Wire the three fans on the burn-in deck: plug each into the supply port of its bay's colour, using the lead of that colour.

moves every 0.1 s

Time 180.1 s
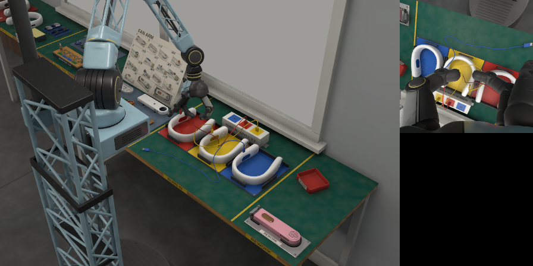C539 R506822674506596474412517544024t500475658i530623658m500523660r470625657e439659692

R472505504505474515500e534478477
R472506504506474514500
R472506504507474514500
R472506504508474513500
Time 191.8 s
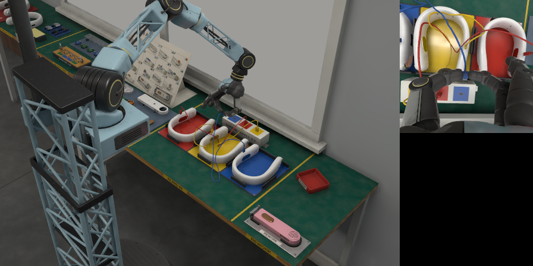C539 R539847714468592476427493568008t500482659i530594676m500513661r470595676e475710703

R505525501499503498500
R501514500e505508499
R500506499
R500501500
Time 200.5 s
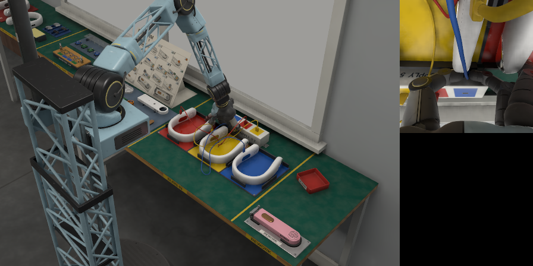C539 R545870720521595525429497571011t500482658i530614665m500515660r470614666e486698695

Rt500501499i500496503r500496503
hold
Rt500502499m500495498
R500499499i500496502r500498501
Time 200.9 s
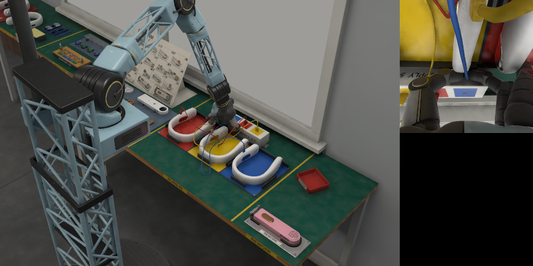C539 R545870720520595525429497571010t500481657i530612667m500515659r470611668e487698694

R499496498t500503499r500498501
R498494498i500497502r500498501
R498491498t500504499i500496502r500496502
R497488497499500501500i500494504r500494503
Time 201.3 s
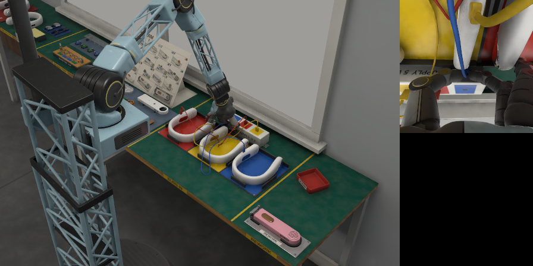C539 R544867719520595525429497571009t500482658i530607670m500514660r470607670e486696694

R497487497498500502500i500494504r500494503
R499490498497500502500i500495503m500495498r500495503
R500493499497499502500i500496502m500496498
R500493501498499502500e521490481
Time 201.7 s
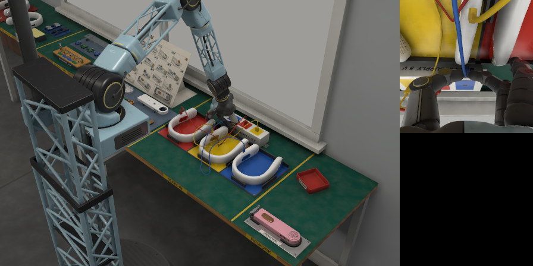C539 R544863719518596521429498570009t500482658i530601674m500514660r470601673e493689687

R499494500498500502500m500495498r500498501e515493486
R499494500498500502500m500496498e508494491
R501492500498500503500e487497508
R501491499497500504500e467501524
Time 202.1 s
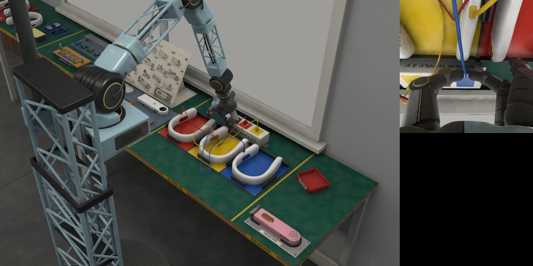C539 R544860719514597519429497570009t500482658i530600674m500514660r470600674e494686685

R498490500495500504500e460504528
R501489501494500504500e462506525
R504488502494500504500e465510523
R505490505494500504500
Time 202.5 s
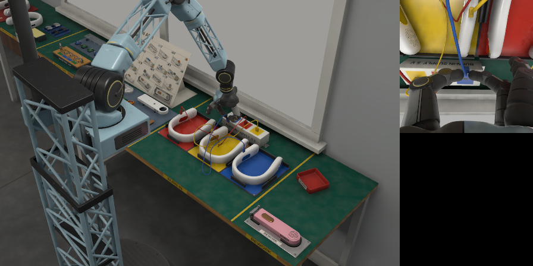C539 R545854720507599510429498570009t500482658i530600674m500514660r470600674e476690697

R506492509493500505500t500504498i500498501m500495498r500499501
R510494511493500505500t500503498i500497501m500496498r500497501
R512496512494500505500i500498501r500498501
R512497512494500504500
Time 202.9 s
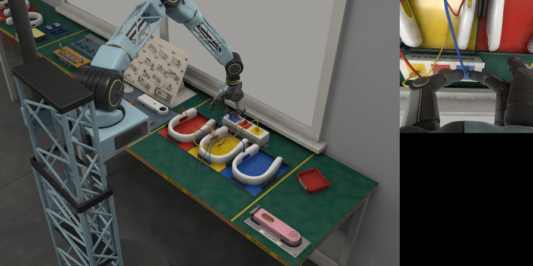C539 R549852724500600502429499570009t500482658i530598675m500514660r470598675e472697701

R511498511495499504500i500501499r500502499
R510501511496499503500i500501499
R510502509497500502500i500502499
R507503507
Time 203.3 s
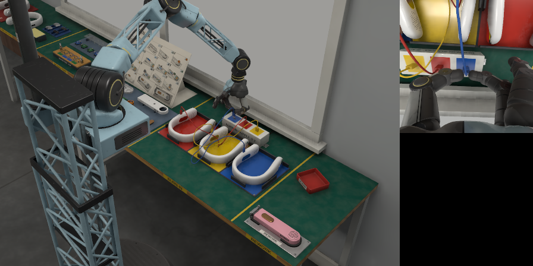C539 R553853728496600496428500570009t500482658i530599674m500514660r470599674e473706703

R504502505499500501500
hold
R501500501
hold
hold
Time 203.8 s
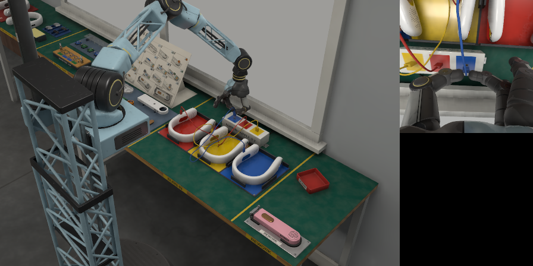C539 R553853729496600495428500570009t500482658i530600674m500514660r470599674e474708703

hold
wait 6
R501501500499500501500
R501502500498500503500
R501502500498501504500
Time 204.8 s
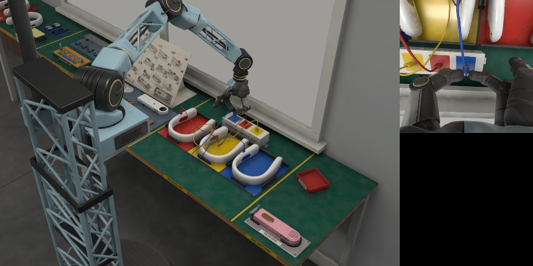C539 R553853729494600494428500570009t500482658i530600674m500514660r470599674e475710703

R502502500498501503500
R502501499498500502500
R501501500
R500502500
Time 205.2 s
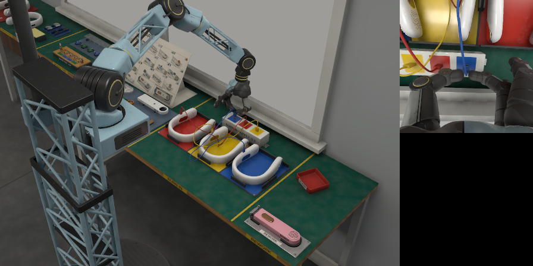C539 R554854729490599491429499570009t500482658i530600674m500514660r470599674e477713703

R500502500
R500502500
hold
R500501500
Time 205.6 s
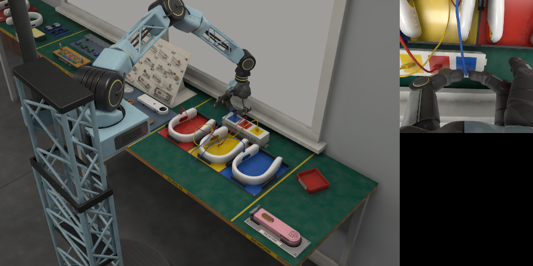C539 R554855729490599491429499570009t500482658i530600674m500514660r470599674e477713703

R500501500
R500502500
R500502499
R500502499
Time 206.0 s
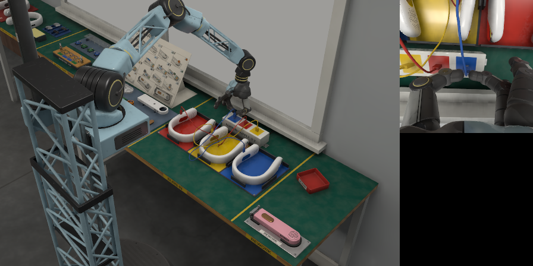C539 R554856729490599491429499570009t500483658i530600674m500514660r470599674e477714703

R500502500
R500503500
R500500500t500504498i500498501m500494498r500498501
R500499499i500496502r500497501
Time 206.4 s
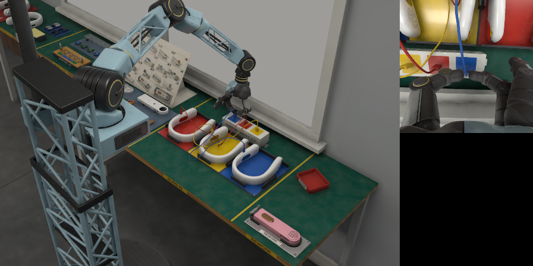C539 R554856729490599491429499570009t500483658i530600674m500515660r470599674e477714703

Ri500496502r500496502
Ri500497502
R500500500
hold
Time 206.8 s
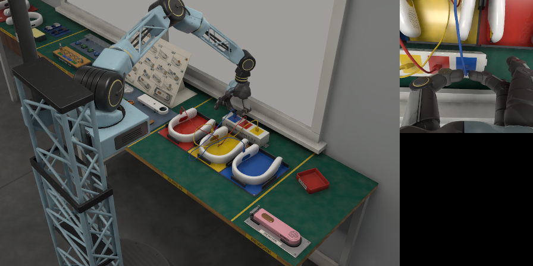C539 R554856729490599491429499570009t500483658i530596676m500514660r470596676e477714703

R500501500i500498500
R500502500t500505497m500494497r500499500
R500504500m500493497
R500505500t500506497m500491496
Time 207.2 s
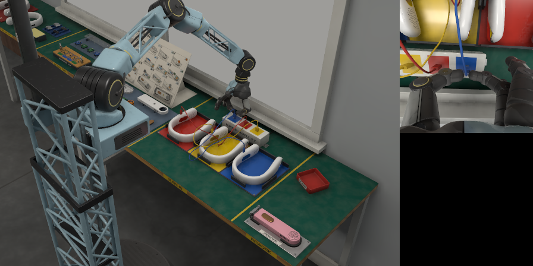C539 R554856730490599491429499570009t500483658i530594676m500514660r470594676e477714703

R500505499t500507496m500489495
R499506499t500508495m500488494
R499507499t500509495m500486493
R499508499t500510494m500485492
